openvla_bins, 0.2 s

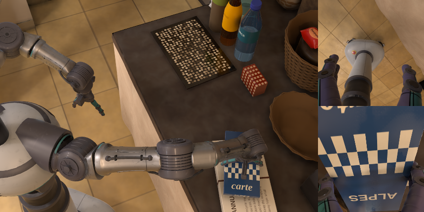R 240 166 1206, 3 40 92, -99 -8 6, 83, tips 0 -56 92, 8 54 94, -8 53 94. L -227 8 1342, 0 56 83, 93 31 -21, 83, tips 0 50 96, 8 -49 97, -8 -49 97. Camera 1158, 0 -56 -83

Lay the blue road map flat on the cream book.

131 140 124 127 118 113 253 128 128 128 128 128 128 128 128 128 128 128 128 128 128 128 255 128 128 128 128 128 128 128 128 128
